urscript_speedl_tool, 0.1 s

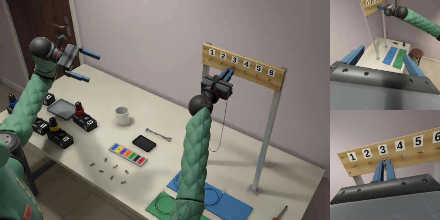R 243 760 1158, 58 -18 80, 81 0 -59, 9. L -294 767 1204, 93 34 -14, -25 28 -93, 110. Camera 1402, 0 63 77, 100 0 0

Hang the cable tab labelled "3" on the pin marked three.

speedl(in_tool([-0.003, -0.003, 0.014, 0.00, 0.06, 0.02]), a=5) # right
rq_move(255) # right
speedl(in_tool([0.000, 0.000, 0.000, 0.00, 0.00, 0.00]), a=5) # left
rq_move(0) # left
